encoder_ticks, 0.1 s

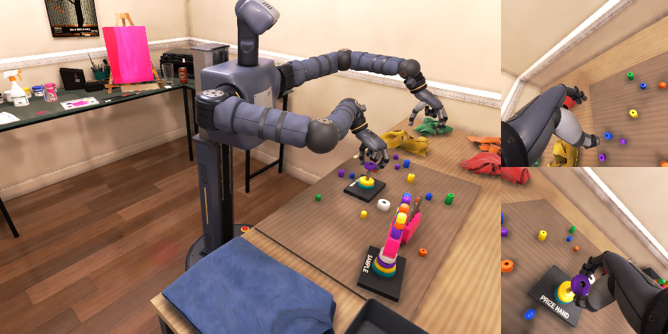R joints 87 -4 -94 92 47 -94 100, 499 137 904, 6 0 -100, 100 -7 6, 40, tips 14 17 125, 23 71 125, 7 72 125, -10 43 56, -22 42 51. L joints 106 62 -101 91 76 -63 37, 624 371 1002, 0 0 -100, -100 -7 0, 76, tips 15 -1 124, 24 -92 125, 6 -92 125, -10 -40 66, -22 -39 60. Torso joints 631. Base. Camera 627 -922 1458, -45 73 -51, 85 53 1
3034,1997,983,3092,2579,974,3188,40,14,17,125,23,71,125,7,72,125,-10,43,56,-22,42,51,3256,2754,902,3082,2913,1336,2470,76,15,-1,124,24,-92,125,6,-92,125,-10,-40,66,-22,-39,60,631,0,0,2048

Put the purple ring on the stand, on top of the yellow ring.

2996,1998,979,3086,2541,976,3185,25,14,28,123,23,66,124,7,67,124,-10,43,56,-22,42,51,3256,2754,902,3082,2913,1336,2470,76,15,-1,124,24,-92,125,6,-92,125,-10,-40,66,-22,-39,60,631,0,0,2048
